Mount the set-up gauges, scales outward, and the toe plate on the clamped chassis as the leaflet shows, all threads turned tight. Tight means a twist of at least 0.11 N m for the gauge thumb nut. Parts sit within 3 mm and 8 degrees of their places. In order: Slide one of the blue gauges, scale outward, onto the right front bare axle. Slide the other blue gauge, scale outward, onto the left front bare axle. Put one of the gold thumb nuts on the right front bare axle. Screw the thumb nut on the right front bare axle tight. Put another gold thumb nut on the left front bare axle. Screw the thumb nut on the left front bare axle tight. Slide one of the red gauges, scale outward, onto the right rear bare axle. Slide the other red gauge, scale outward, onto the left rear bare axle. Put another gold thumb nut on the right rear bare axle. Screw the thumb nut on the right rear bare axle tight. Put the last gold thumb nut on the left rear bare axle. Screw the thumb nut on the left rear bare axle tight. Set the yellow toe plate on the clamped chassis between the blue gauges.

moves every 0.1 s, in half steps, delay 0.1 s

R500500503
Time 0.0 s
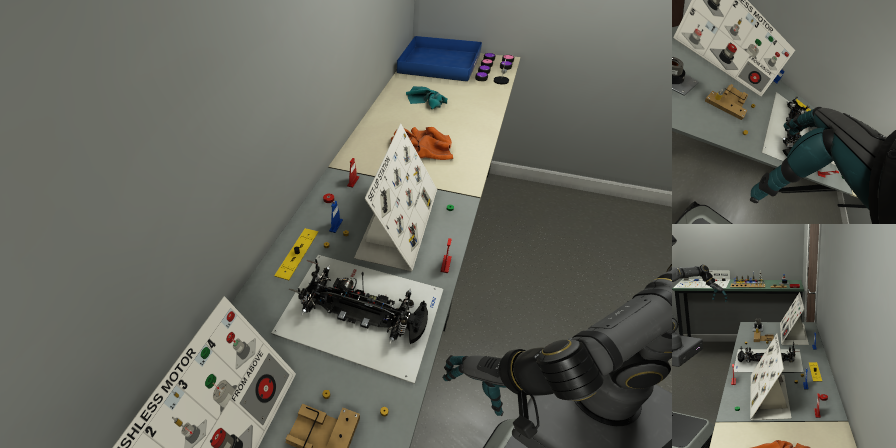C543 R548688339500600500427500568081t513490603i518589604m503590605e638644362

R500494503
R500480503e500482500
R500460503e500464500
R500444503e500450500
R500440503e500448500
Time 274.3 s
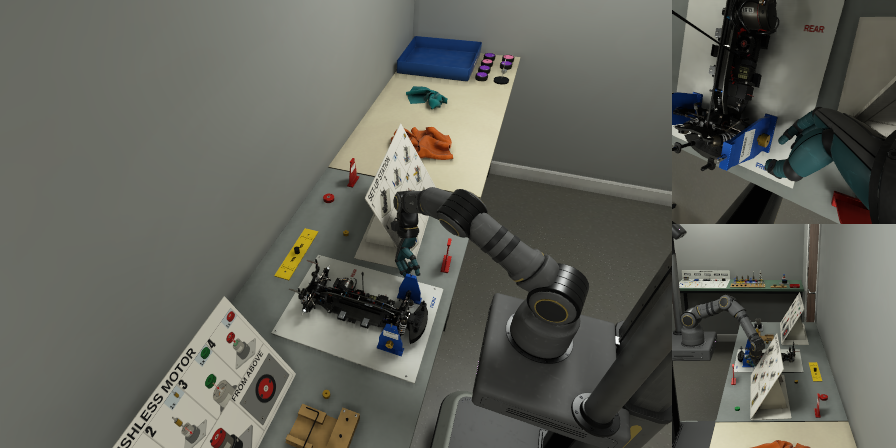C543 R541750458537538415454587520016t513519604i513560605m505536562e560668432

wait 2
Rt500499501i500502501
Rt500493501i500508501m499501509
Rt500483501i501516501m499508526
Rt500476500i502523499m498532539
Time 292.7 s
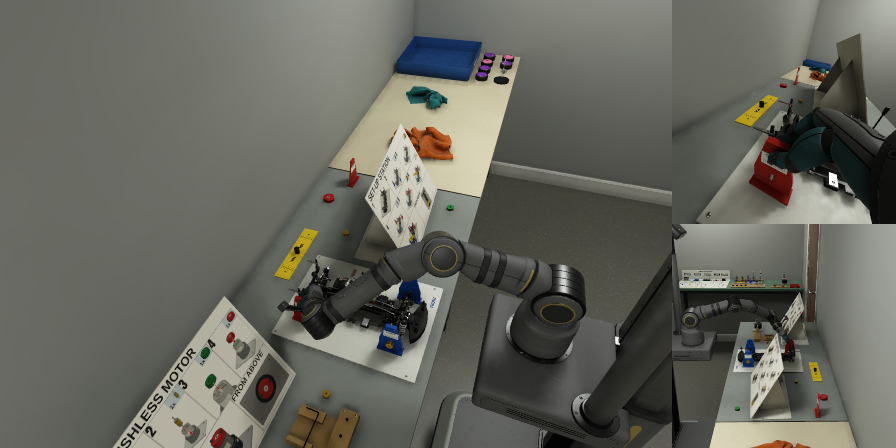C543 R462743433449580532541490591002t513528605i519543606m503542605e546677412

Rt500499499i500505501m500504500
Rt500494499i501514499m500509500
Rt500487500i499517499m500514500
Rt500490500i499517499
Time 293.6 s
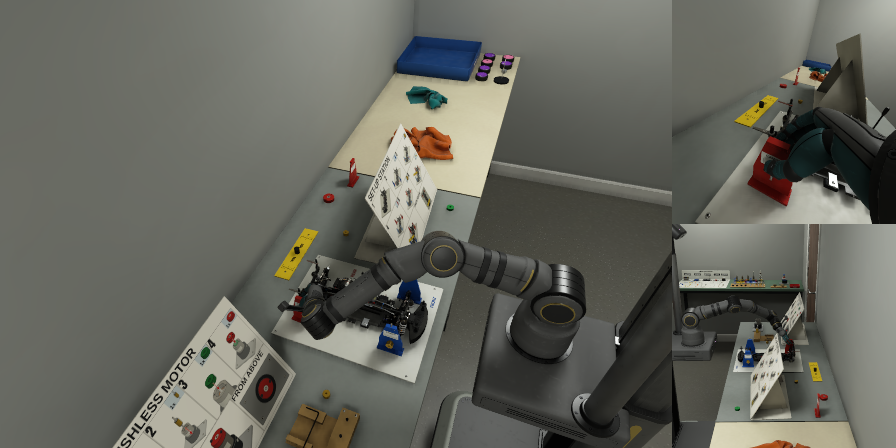C543 R462743433449580532541490591029t513518604i518560605m503560605e546677411

R500478500
R500464500
R499454498
R499448498
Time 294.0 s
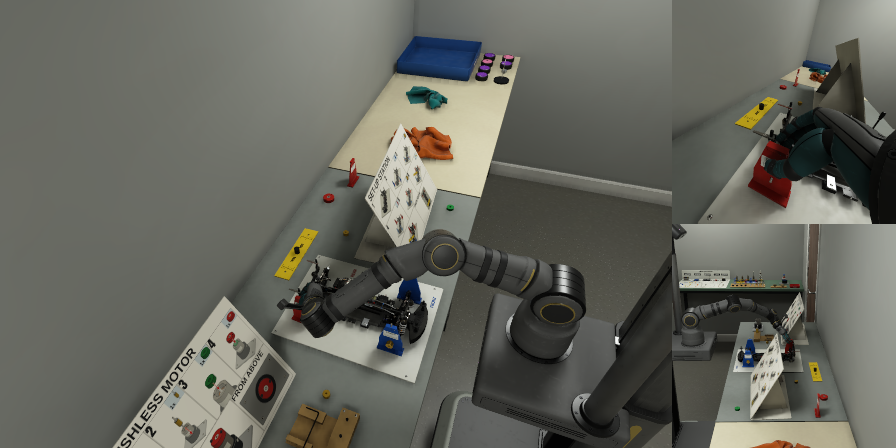C543 R461739433449580532541490591028t513519604i518560605m503560605e546674411

R501454497
R499464498
R500478500
hold
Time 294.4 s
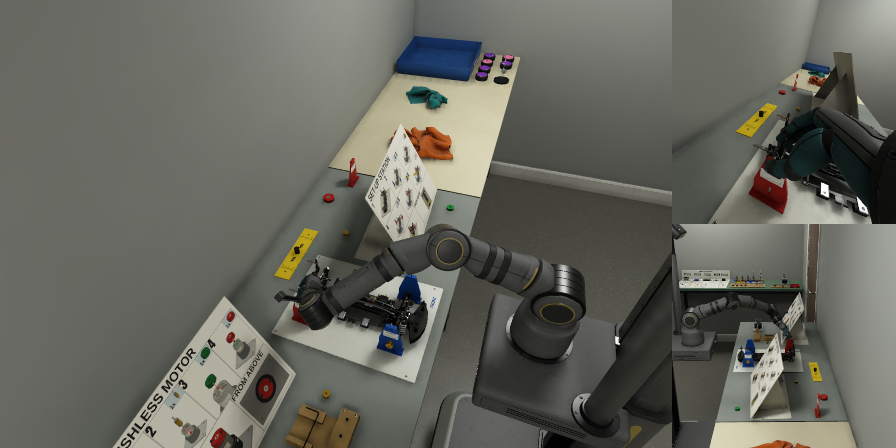C543 R461731432449580532541490591028t513519604i518560605m503560605e548671411

hold
hold
R519496493
R543492484
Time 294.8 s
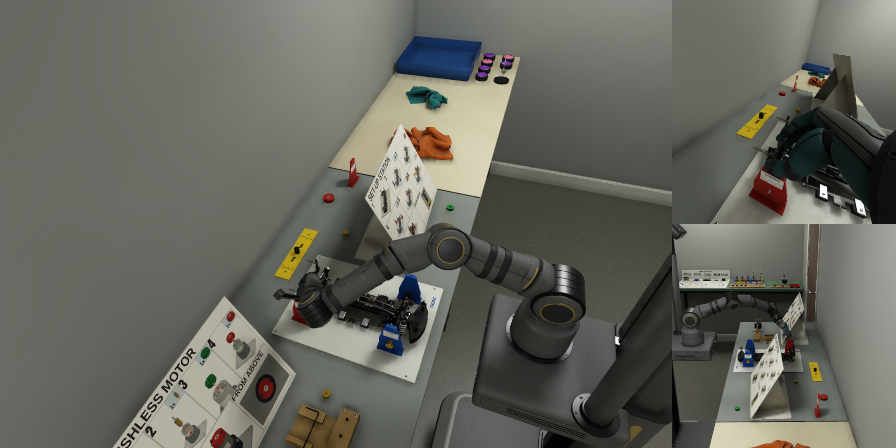C543 R462730432449580532541490591028t513519604i518560605m503560605e548670411

R582486468
R611482455
R630478448
R638476445499500498500e570416503
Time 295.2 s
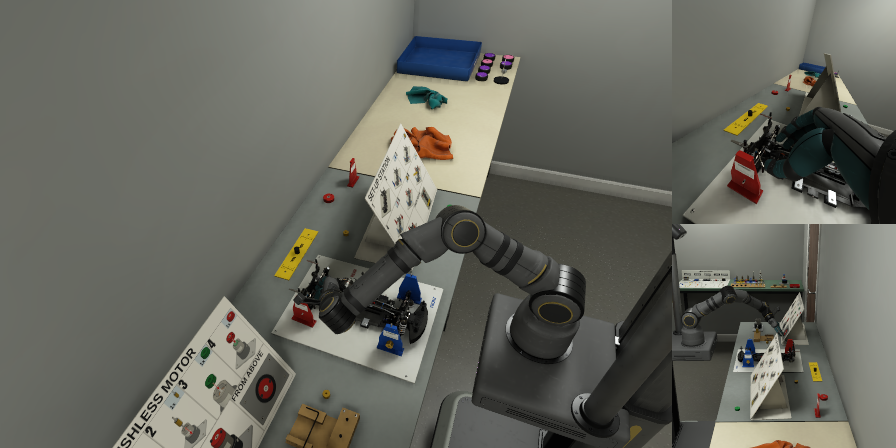C543 R479727425448579532541490591028t513519604i518560605m503560605e557656413

R638476445
R632478447
R609482458
R581488471
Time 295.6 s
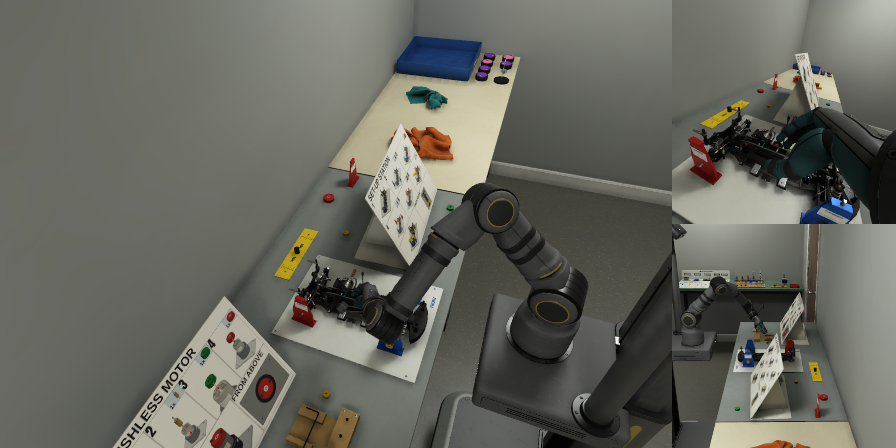C543 R502724415448580532540490591028t513519604i518560605m503560605e569643411

R545494483
hold
hold
hold
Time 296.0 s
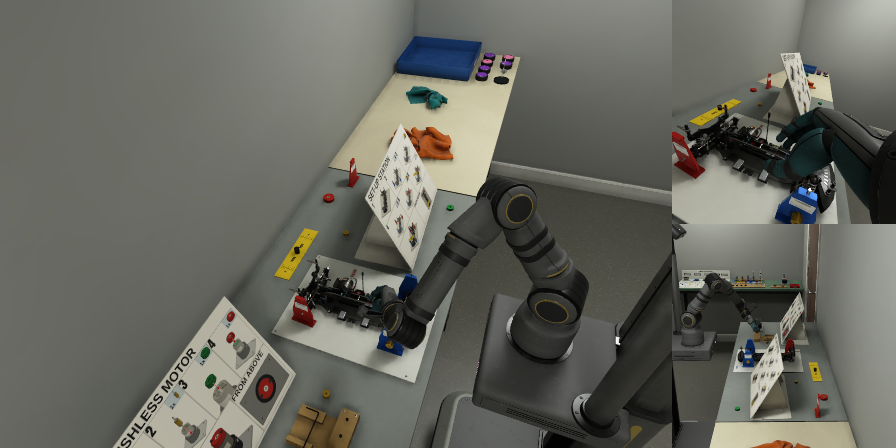C543 R508723413449580532541490591028t513519604i518560605m503560605e572641410

hold
hold
hold
R498500501
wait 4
B500498500
B500494500
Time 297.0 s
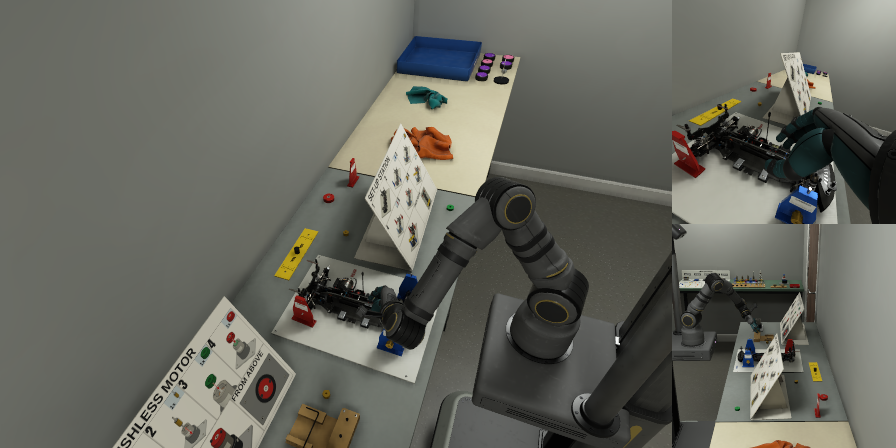C543 R507723413449580532541490591028t513519604i518560605m503560605e572641410

B500488500
B501483500
B501478500
B501473500
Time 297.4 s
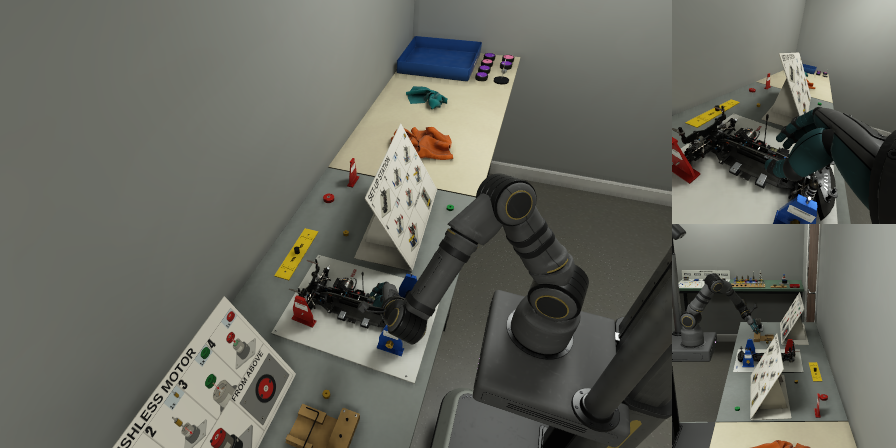C543 R509723417449580532541490591028t513519604i518560605m503560605e573641414

B501468500
B502464500
B502460500
B502456499
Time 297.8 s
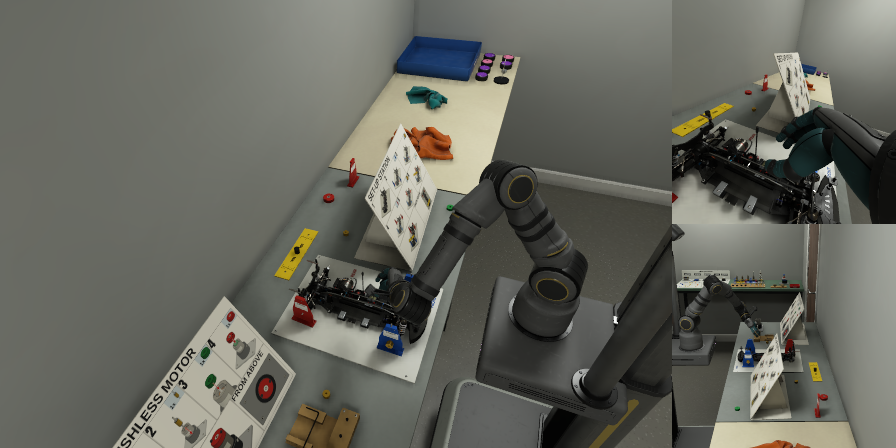C543 R513723429449580532541490591028t513519604i518560605m503560605e578641426

B502452499
B502448500
B503444500
B503440500
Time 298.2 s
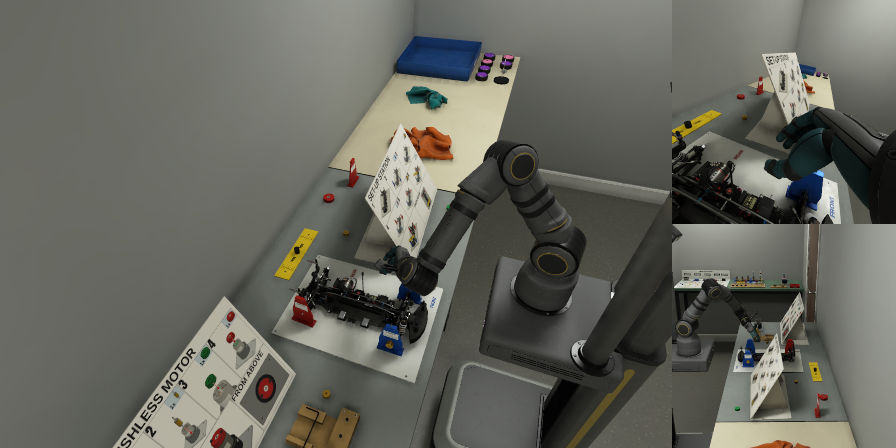C543 R520723448449580532541490591028t513519604i518560605m503560605e585641445

B503437500
B503435500
B503432499
B503430499
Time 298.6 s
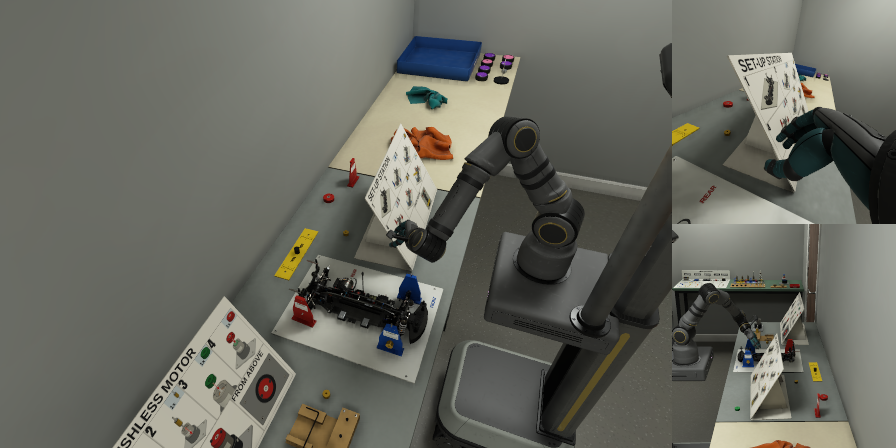C543 R530723476449580532541490591028t513519604i518560605m503560605e596641476

B503428500
B503426500
B503425500
B503424500
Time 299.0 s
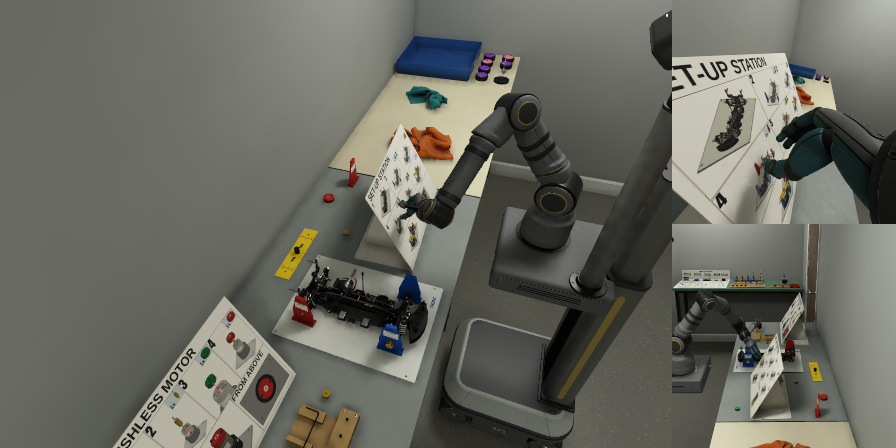C543 R541723505449580532541490591028t513519604i518560605m503560605e607641506

B503423500
B503423499
B504423499
B504423500
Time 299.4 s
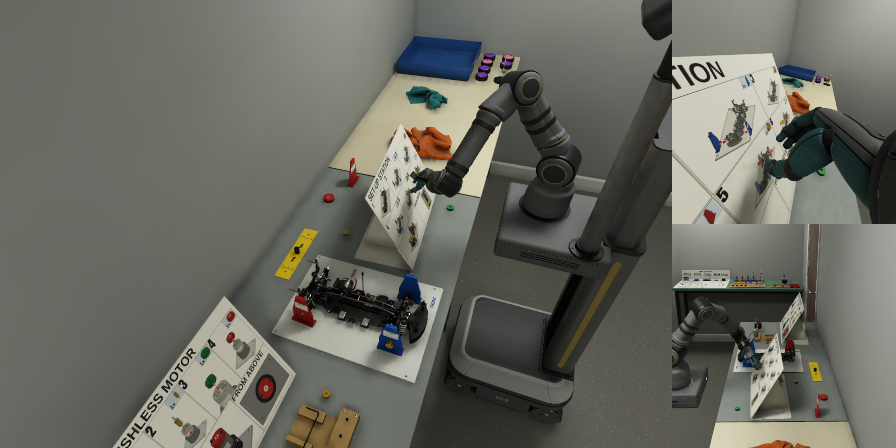C543 R551723532449580532541490591028t513519604i518560605m503560605e615641529

B503423500
B503424500
B503426499
B503428499
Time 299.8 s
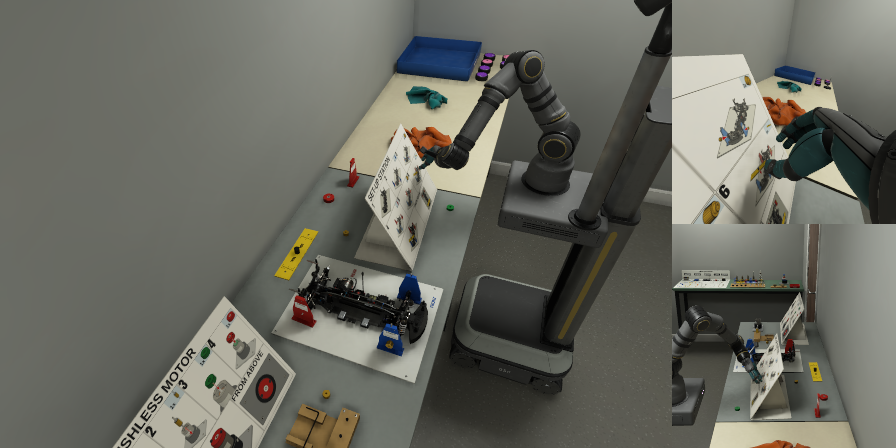C543 R562723563449580532541490591028t513519604i518560605m503560605e626641559

B503430500
B503431500
B503434500
B503437500
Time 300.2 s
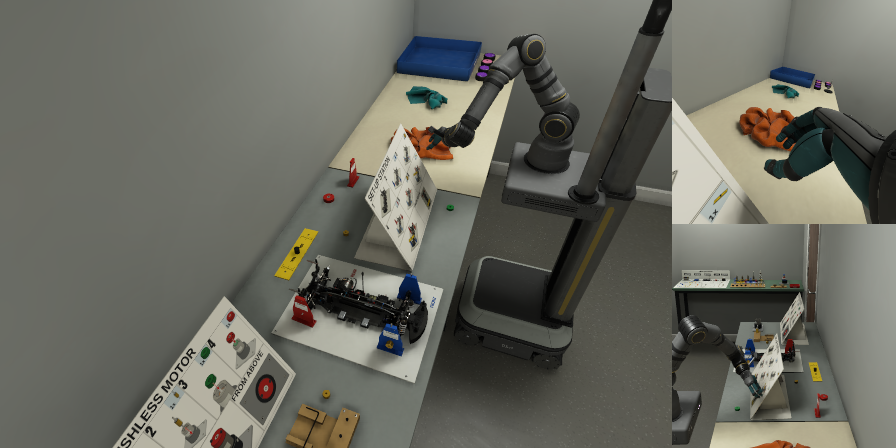C543 R572723591449580532541490591028t513519604i518560605m503560605e637641587

B503440500
B503443499
B502446499
B502450500
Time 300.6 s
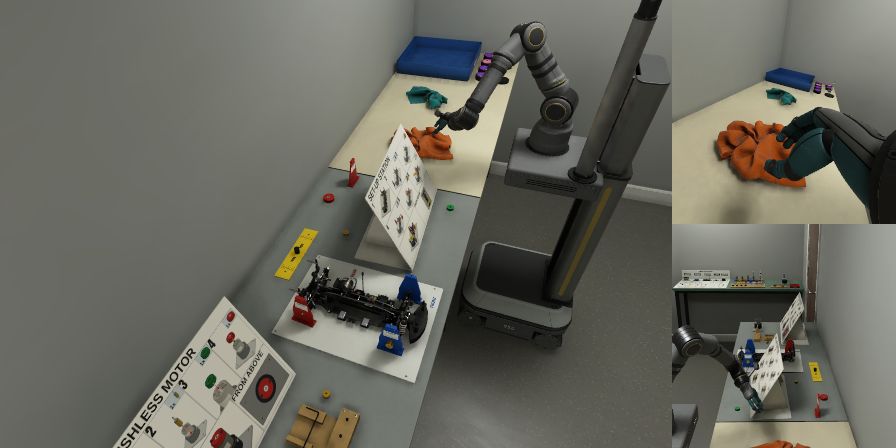C543 R581723616449580532541490591028t513519604i518560605m503560605e646641612

B502455500
B502459500
B502463500
B501467500
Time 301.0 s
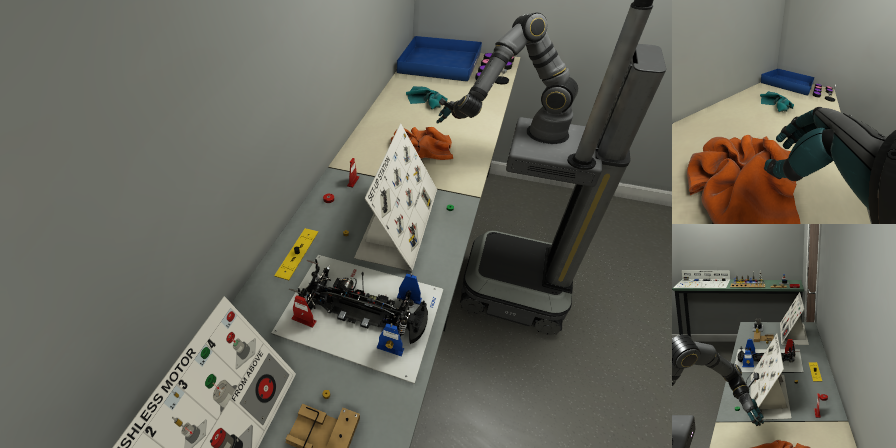C543 R589723636449580532541490591028t513519604i518560605m503560605e654641634

B501472500
B501477500
B501482500
B501487500
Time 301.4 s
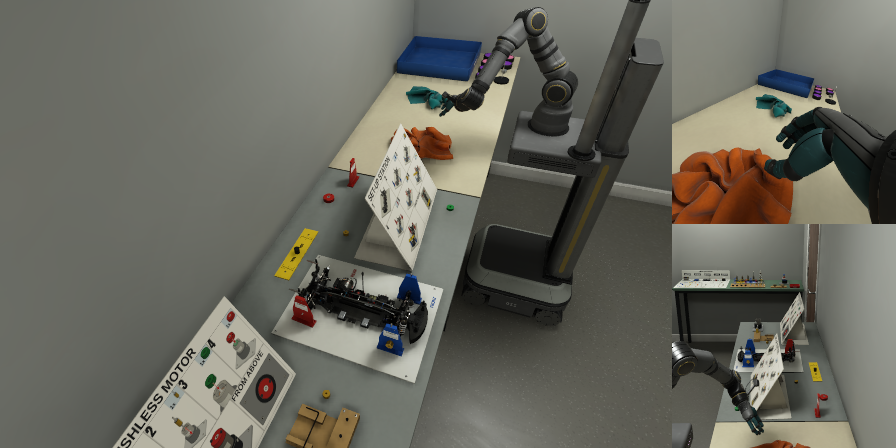C543 R593723647449580532541490591028t513519604i518560605m503560605e657641643

B500492500
B501496500
B508498500
B521498500
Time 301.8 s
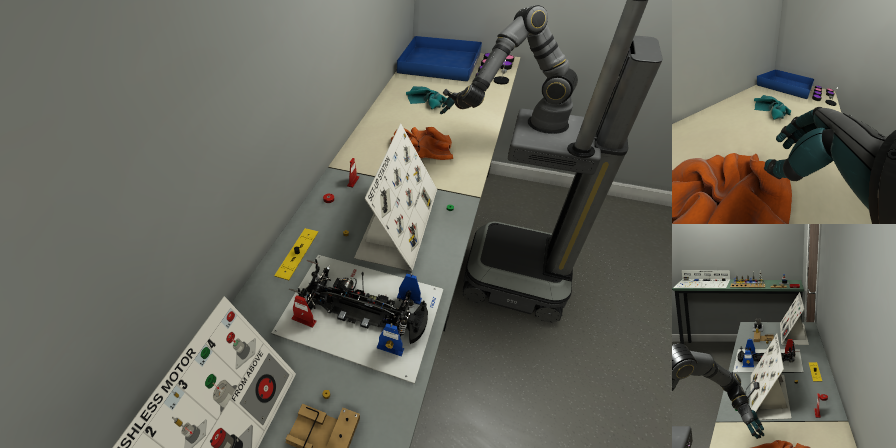C543 R594723649449580532541490591028t513519604i518560605m503560605e657641646

B536497500
B548495500
B556494500
B560493500
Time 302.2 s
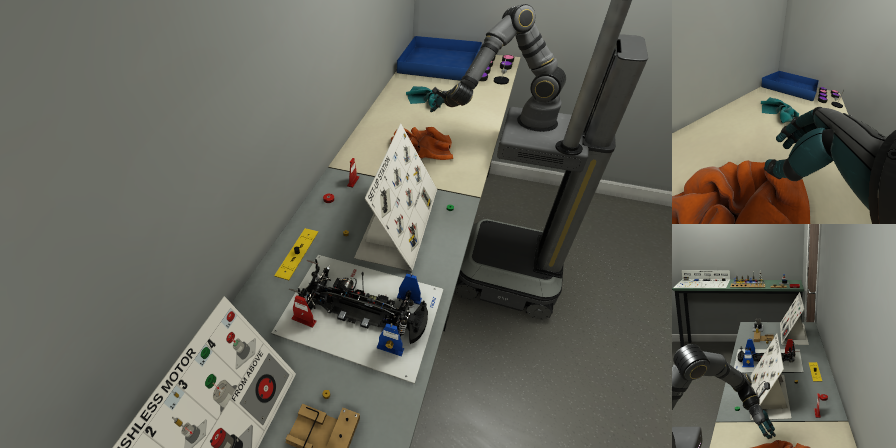C543 R582723655449580532541490591028t513519604i518560605m503560605e646641652

B559493500
B553494500
B542496500
B529497500
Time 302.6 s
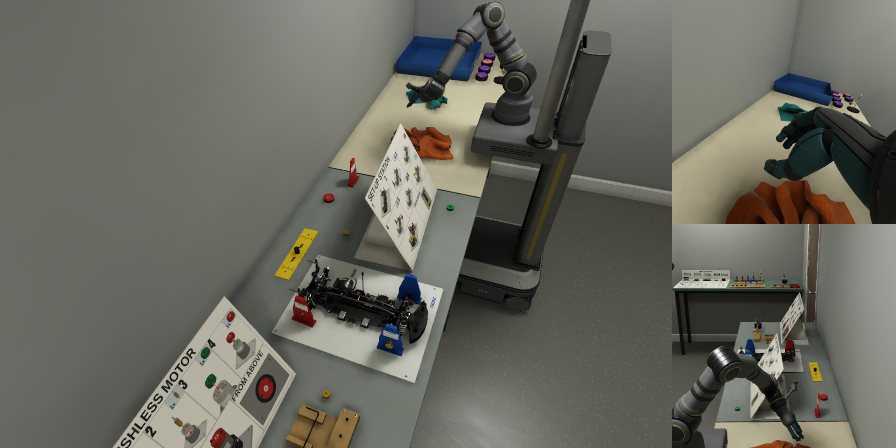C543 R558723669450580532541490591028t513519604i518560605m503560605e621641666

B514498500
hold
hold
hold
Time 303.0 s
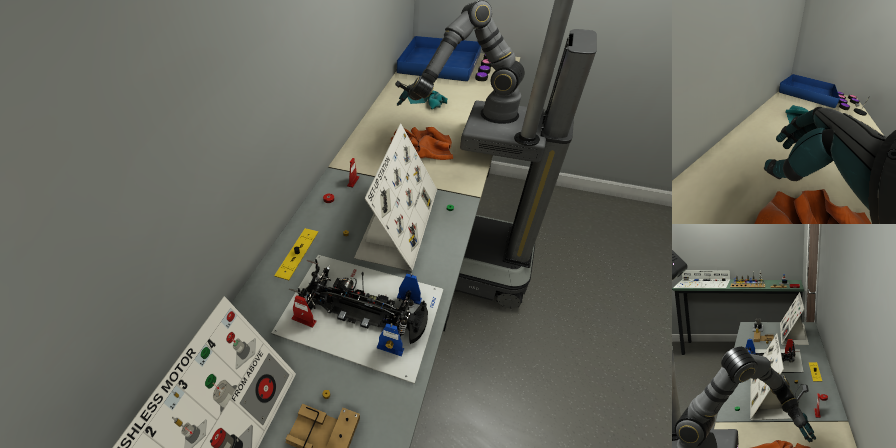C543 R553723672450580532541490591028t513519604i518560605m503560605e618641668

hold
R478500473496480497500
R457498443493460494500
R439498418489442492500
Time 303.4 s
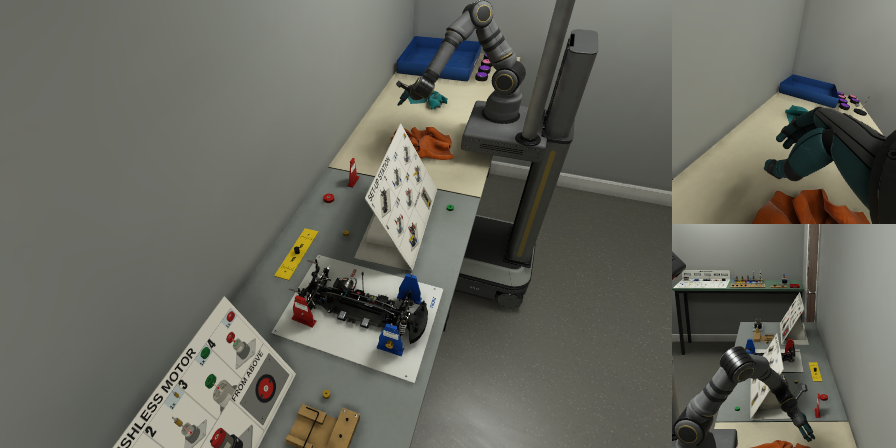C543 R553723670449580530539490592028t513519604i518560605m503560605e618641668

R434498412489438490500
R432498408490434489500
R430498409490434489500
R430498409492434488500
